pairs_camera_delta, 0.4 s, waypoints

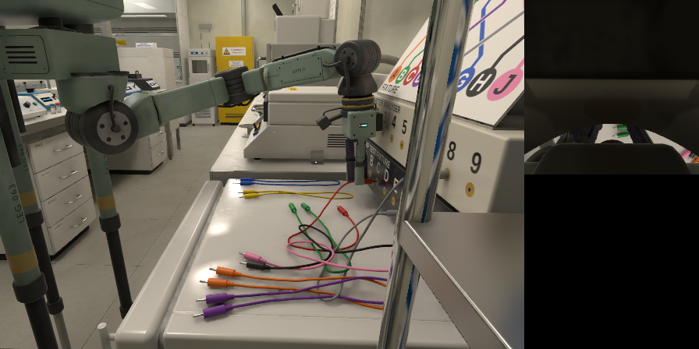R 213 3 701, 10 94 33, -4 33 -94, 11. Base. Camera 309, 0 -94 -33

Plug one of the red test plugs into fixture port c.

position x=+13 y=+1 z=-1 rotation rx=-0.4 ry=+1.4 rz=-4.3 grip=-11
